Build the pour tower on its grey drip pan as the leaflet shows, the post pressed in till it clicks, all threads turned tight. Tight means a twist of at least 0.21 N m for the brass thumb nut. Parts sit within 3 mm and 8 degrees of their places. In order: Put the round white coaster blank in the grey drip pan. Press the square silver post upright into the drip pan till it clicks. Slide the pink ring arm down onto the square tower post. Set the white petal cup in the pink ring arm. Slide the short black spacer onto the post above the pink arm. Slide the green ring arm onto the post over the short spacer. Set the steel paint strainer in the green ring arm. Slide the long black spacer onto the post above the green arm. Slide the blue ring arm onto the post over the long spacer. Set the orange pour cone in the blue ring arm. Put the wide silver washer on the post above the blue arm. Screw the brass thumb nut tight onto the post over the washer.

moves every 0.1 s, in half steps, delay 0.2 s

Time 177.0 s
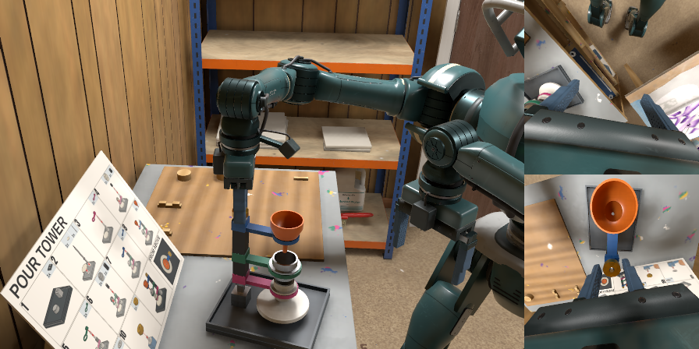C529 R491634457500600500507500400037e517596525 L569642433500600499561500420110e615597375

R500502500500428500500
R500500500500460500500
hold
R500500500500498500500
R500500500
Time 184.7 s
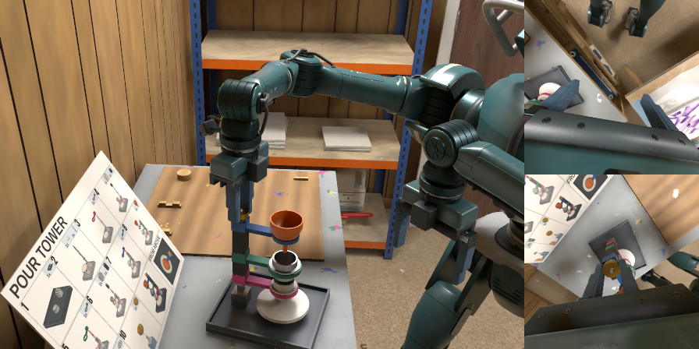C529 R490634457499600500562501578027e518592526 L569642433500600499560500420110e615597375

R501512501501536499500
hold
hold
R501512499501530499500
R501512499500558497500
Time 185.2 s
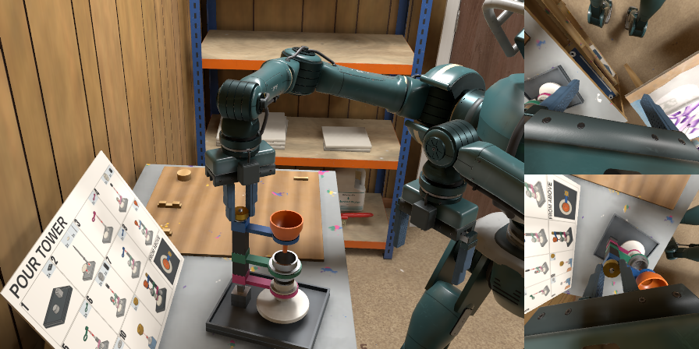C529 R490634457499600500591501542027e518591526 L569642433500600499561500420110e615597375

R501512501499568499500
R500512500500564500500
R500510500501542499500
hold
hold
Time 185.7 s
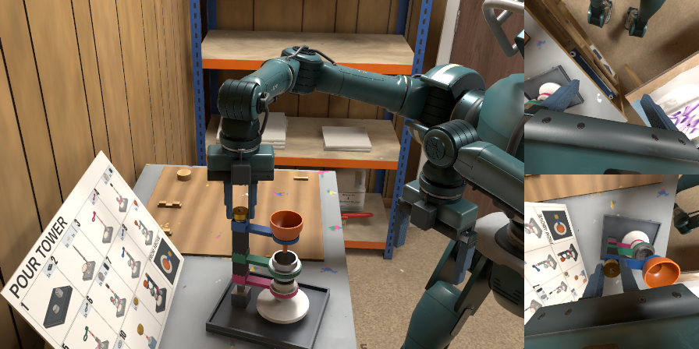C529 R491635457499600500600501499027e518591526 L569642433500600499560500420110e615597375

R500510500501500499500
R500510500501496499500
R500506500
R500504500
R500502500
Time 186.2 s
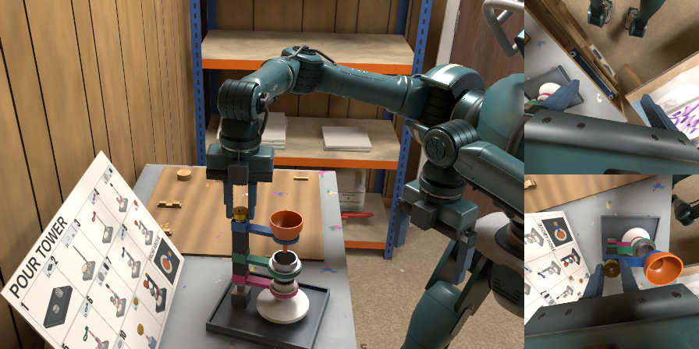C529 R491635457499600500600501494027e518591526 L569642433500600499560500420110e615597375

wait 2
R500502500500478500510
R500502500500454500500
R500500500501428499500
R500498500501410499500
R501500499500402500500
